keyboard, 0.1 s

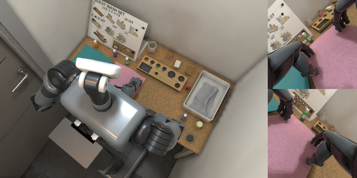R -4 1373 542, 0 100 -1, 44 1 90, 55, tips 17 11 123, 27 82 125, 6 83 125, -16 82 121. L -152 1374 638, 0 100 -1, -61 -1 -79, 55, tips 17 -11 124, 27 -82 125, 6 -83 125, -16 -83 120. Base. Camera 1408, 0 93 36, 100 0 0

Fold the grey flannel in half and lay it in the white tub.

R> f6 w1 x1 L> f6
